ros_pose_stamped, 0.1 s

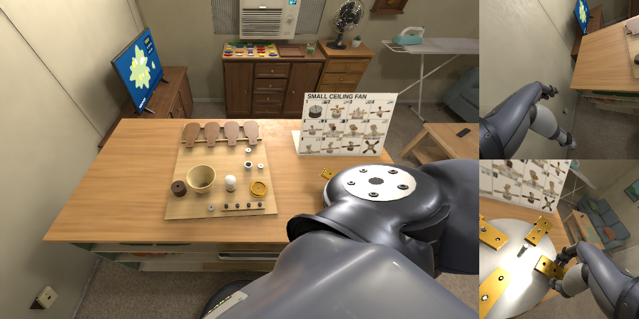R -15 -619 146, -1 1 -100, 13 -99 -1, 28, tips 16 25 124, 24 67 125, 7 67 125, -10 43 56, -22 42 51. L 380 332 432, 0 0 -100, -100 0 0, 96, tips 15 12 123, 21 -106 124, 4 -106 125, -13 -107 122, -28 -104 102. Base. Head -40 50. Camera 109 -49 715, 49 -41 -77, -64 -77 0
right_pose: {position: {x: -0.0146, y: -0.6191, z: 0.1462}, orientation: {x: -0.998, y: -0.064, z: 0.007, w: 0.004}}
right_gripper: {position: 0.0277}
right_thumb: {thumb_x: 0.0155, thumb_y: 0.0245, thumb_z: 0.1240}
right_index: {index_x: 0.0240, index_y: 0.0671, index_z: 0.1252}
right_middle: {middle_x: 0.0068, middle_y: 0.0673, middle_z: 0.1253}
right_ring: {ring_x: -0.0099, ring_y: 0.0431, ring_z: 0.0556}
right_little: {little_x: -0.0221, little_y: 0.0419, little_z: 0.0509}
left_pose: {position: {x: 0.3796, y: 0.3320, z: 0.4321}, orientation: {x: 0.707, y: -0.707, z: 0.000, w: 0.000}}
left_gripper: {position: 0.0960}
left_thumb: {thumb_x: 0.0150, thumb_y: 0.0120, thumb_z: 0.1231}
left_index: {index_x: 0.0211, index_y: -0.1057, index_z: 0.1242}
left_middle: {middle_x: 0.0040, middle_y: -0.1062, middle_z: 0.1253}
left_ring: {ring_x: -0.0125, ring_y: -0.1069, ring_z: 0.1215}
left_little: {little_x: -0.0281, little_y: -0.1044, little_z: 0.1022}
base: {forward: 0.0000, left: 0.0000, turn_left: 0.000}
head: {pan: -0.695, tilt: 0.881}

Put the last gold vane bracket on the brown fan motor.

right_pose: {position: {x: -0.0146, y: -0.6191, z: 0.1312}, orientation: {x: -0.998, y: -0.064, z: 0.008, w: 0.004}}
right_gripper: {position: 0.0131}
right_thumb: {thumb_x: 0.0201, thumb_y: 0.0615, thumb_z: 0.1090}
right_index: {index_x: 0.0213, index_y: 0.0474, index_z: 0.1184}
right_middle: {middle_x: 0.0055, middle_y: 0.0492, middle_z: 0.1179}
right_ring: {ring_x: -0.0100, ring_y: 0.0433, ring_z: 0.0552}
right_little: {little_x: -0.0217, little_y: 0.0420, little_z: 0.0511}
left_pose: {position: {x: 0.3796, y: 0.3316, z: 0.4322}, orientation: {x: 0.707, y: -0.707, z: 0.000, w: 0.000}}
base: {forward: -0.0001, left: 0.0000, turn_left: 0.000}
head: {pan: -0.694, tilt: 0.880}
